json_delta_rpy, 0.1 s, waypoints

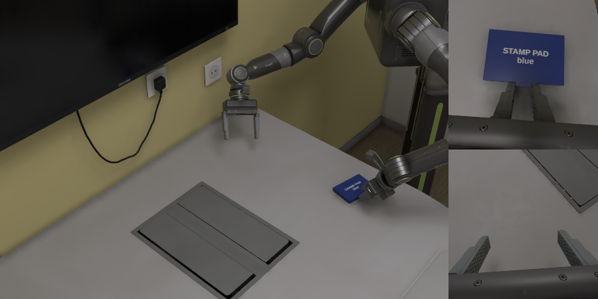R 592 188 192, -2 69 -72, 95 24 19, 98. L 210 431 124, 27 -42 -87, -84 -54 0, 23. Camera 687 1870 1497, -2 -78 -63, -100 4 -2

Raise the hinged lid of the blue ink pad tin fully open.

{"right": {"position": {"x": -3.8, "y": -31.7, "z": -40.6}, "rotation": {"roll": 6.5, "pitch": 6.2, "yaw": -7.6}}, "left": {"position": {"x": 52.7, "y": -33.2, "z": 1.4}, "rotation": {"roll": -0.1, "pitch": 0.2, "yaw": 9.7}, "grip": 0.00}}
